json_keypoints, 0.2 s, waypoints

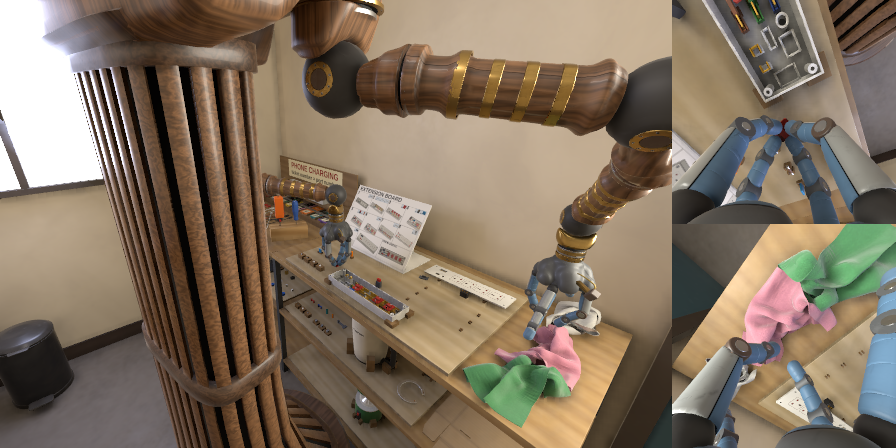R 502 -648 132, 0 0 -100, 22 97 0, 23, tips 0 -21 179, 146 0 158, 0 21 179, -142 0 161. L 492 85 55, 0 0 -100, -99 -10 0, 15, tips 0 15 179, 17 0 179, 0 -19 179, -16 0 179. Camera -393 -626 677, 72 58 -37, 63 -78 0
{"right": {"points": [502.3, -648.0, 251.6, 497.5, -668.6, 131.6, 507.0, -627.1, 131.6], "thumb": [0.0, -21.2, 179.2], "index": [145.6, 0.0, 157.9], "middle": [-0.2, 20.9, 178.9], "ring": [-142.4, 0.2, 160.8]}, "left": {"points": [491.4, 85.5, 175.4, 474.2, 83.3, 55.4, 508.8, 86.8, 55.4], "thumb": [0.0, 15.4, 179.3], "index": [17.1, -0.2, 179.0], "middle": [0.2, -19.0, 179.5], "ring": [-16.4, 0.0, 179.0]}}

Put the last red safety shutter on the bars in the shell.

{"right": {"points": [502.3, -647.9, 251.6, 497.5, -668.6, 131.6, 506.9, -627.0, 131.6], "thumb": [0.0, -21.5, 179.2], "index": [144.8, 0.0, 158.2], "middle": [-0.2, 20.6, 178.7], "ring": [-146.8, 0.2, 156.5]}, "left": {"points": [492.2, 85.3, 178.0, 482.2, 83.8, 58.0, 502.1, 85.9, 58.0], "thumb": [0.0, 10.0, 176.7], "index": [10.7, -0.2, 176.0], "middle": [0.3, -10.7, 175.5], "ring": [-9.8, 0.0, 175.6]}}
